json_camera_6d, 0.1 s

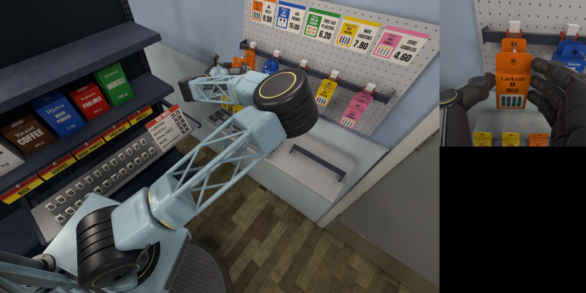R 73 -365 957, 68 -50 54, 73 52 -44, 52, tips 0 -38 176, 30 36 178, 0 37 178, -30 37 178. Base. Camera 835, -4 -62 -78
{"arm": {"position": [0.073, -0.365, 0.957], "rotation": [0.062, -0.697, -0.715, 0.734, 0.517, -0.440], "gripper": 0.052, "thumb": [0.000, -0.038, 0.176], "index": [0.030, 0.036, 0.178], "middle": [0.000, 0.037, 0.178], "ring": [-0.030, 0.037, 0.178]}, "base": [0.000, 0.000, 0.000]}

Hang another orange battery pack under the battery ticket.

{"arm": {"position": [0.081, -0.372, 0.959], "rotation": [0.041, -0.687, -0.725, 0.731, 0.515, -0.448], "gripper": 0.037, "thumb": [0.000, -0.033, 0.175], "index": [0.030, 0.034, 0.178], "middle": [0.000, 0.033, 0.177], "ring": [-0.030, 0.034, 0.177]}, "base": [0.000, 0.000, 0.000]}
